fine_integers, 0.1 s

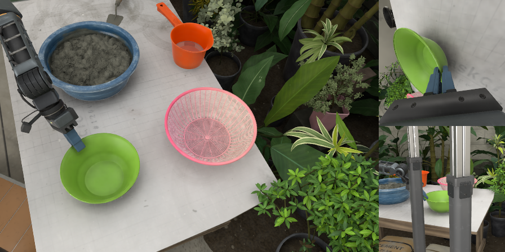R 431 -410 682, -21 -56 -80, 28 75 -60, 9. Camera 79 -831 1558, 54 13 -83, 37 -92 10
43089,-41027,68184,-5081,-28347,9375,900

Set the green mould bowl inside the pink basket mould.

43126,-41007,69999,-5080,-28361,9316,0
